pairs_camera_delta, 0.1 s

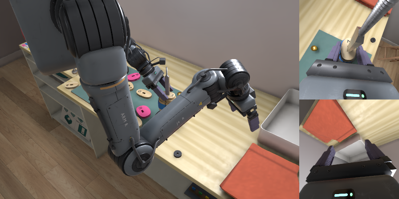R 316 58 908, 39 61 69, -37 -59 72, 94. L 77 -27 1204, 65 72 26, -43 62 -66, 51. Base. Camera 948, -7 -75 -65

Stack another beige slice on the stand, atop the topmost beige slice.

R: position x=+0 y=+0 z=+0 | L: position x=-16 y=-9 z=+1 grip=+7 | base forward=+0 left=+0 turn_left=+0.0
